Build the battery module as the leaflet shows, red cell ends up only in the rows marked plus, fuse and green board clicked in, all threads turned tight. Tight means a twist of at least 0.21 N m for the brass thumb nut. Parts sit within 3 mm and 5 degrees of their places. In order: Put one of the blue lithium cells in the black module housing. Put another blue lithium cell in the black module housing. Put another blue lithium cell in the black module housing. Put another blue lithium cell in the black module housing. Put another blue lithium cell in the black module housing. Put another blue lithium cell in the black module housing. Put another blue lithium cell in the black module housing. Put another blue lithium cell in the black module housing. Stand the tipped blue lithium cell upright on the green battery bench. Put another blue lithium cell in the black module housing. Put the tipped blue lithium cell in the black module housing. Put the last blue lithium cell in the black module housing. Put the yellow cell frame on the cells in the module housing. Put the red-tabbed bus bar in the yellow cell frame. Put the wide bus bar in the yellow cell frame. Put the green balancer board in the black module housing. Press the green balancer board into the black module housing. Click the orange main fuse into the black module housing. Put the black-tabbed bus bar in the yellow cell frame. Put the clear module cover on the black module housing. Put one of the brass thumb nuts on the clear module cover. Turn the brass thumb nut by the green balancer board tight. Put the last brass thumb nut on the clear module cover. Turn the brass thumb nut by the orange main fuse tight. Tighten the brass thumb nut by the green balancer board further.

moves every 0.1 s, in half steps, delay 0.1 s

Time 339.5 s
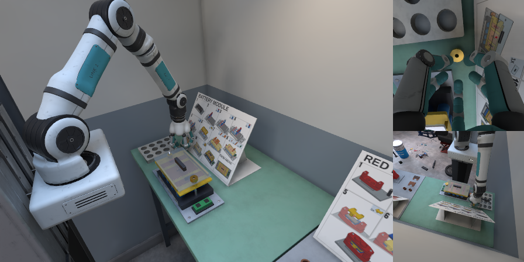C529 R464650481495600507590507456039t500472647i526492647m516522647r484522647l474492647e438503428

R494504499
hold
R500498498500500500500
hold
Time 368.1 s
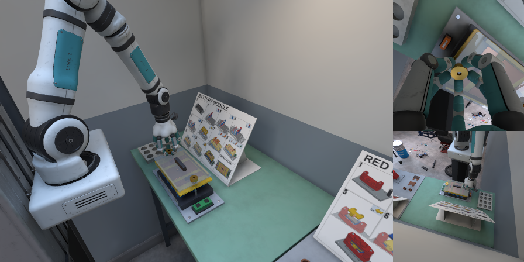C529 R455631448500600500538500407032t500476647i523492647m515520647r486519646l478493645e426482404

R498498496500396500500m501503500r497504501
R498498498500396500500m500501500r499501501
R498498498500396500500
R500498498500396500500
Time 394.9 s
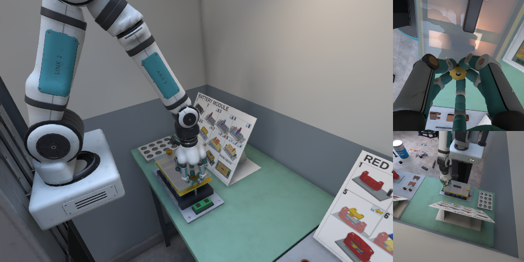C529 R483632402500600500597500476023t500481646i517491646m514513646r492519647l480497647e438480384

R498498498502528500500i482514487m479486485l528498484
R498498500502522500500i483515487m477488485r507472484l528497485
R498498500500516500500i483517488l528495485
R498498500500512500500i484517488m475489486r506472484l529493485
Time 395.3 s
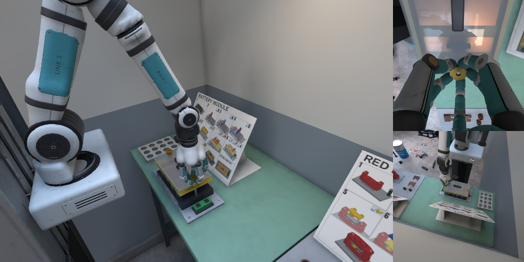C529 R483632402500600500591500458023t500481646i516490645m515512646r492518647l480499646e438480384

R498498498500498500500i484518488m474490486l529492485
Ri485519488m474491486r505471484l530491484
hold
Ri485519487m473491485l530490483
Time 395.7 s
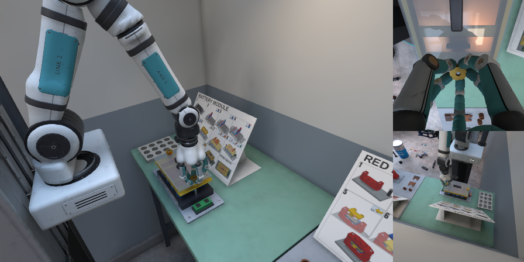C529 R483632402500600500591500460023t500481646i516491646m515512646r491518647l480498647e438480384

hold
Rt500511494i488510492m482493491r508483490l522495490
R498498498t500503498i497502498m496498498r502495498l505499498
R498496498t500499500i500499500m501500500r500501500l500501500
Rm500501500r499500500l499500500
R498490498i500500499r499500500
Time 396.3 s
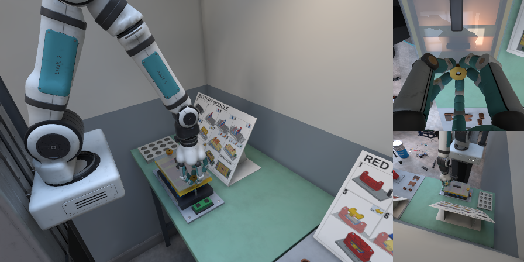C529 R483632402500600500591500459026t500479646i518491646m517512647r489519648l478498647e438480384

R498470500t500499500i501500500m499501500l500498500
R494446503t500496499i503500499m501503499r498502499l497498499
R481422510t500492500i507499500m502508499r495505499l493495499
R468406521t500494500i507500500m501508500l494495499
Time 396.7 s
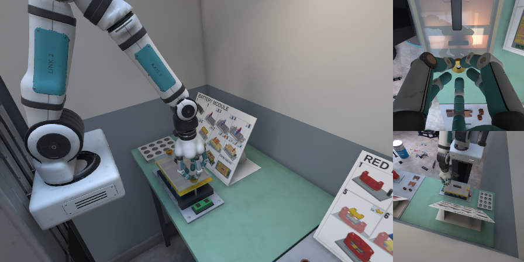C529 R482624403500600500591500458030t500477646i520491646m517514646r488520647l477497647e432477381

R461404530502500500500i506500501m500507501r496503500l497496500
R459414530
R465434525l500499500
R476454518
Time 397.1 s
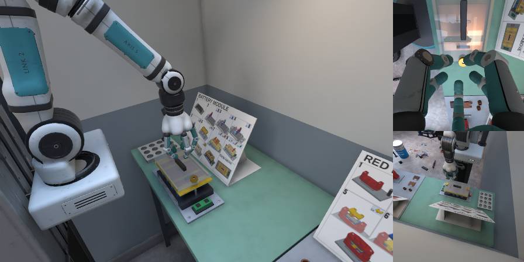C529 R473605409501600501591500458041t500472646i526491646m517522647r483523647l472492647e410472374

R489478509
hold
Ri500501500
R500498498
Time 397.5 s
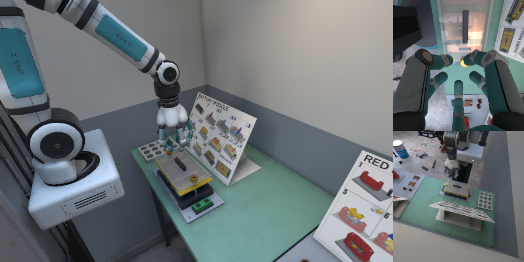C529 R471601411500600501591500458041t500472646i527491646m517522647r483523647l473492646e405472371

hold
hold
hold
hold
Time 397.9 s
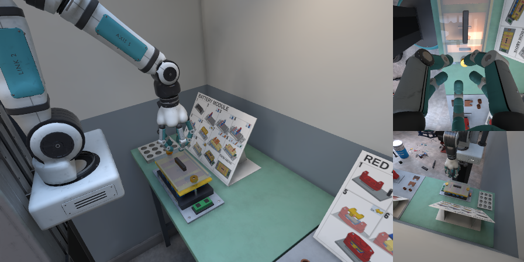C529 R471600411500600501591500458041t500472646i527491646m517522647r483523647l473492646e405472371

hold
hold
hold
hold
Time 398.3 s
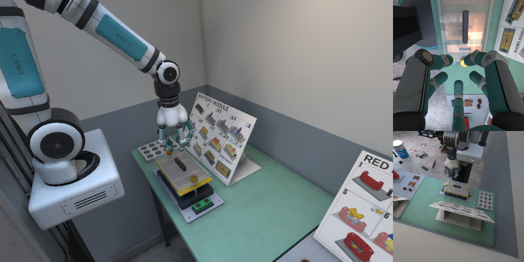C529 R471600411500600501591500458041t500472646i527491646m517522647r483523647l473492646e405472371

hold
hold
hold
hold
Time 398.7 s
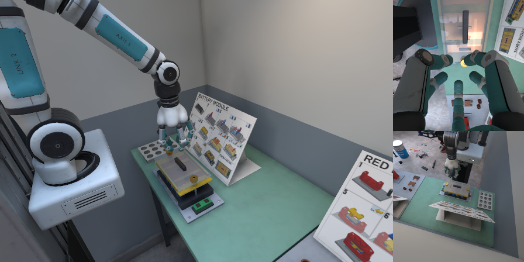C529 R471600411500600501591500458041t500472646i527491646m517522647r483523647l473492646e405472371

done
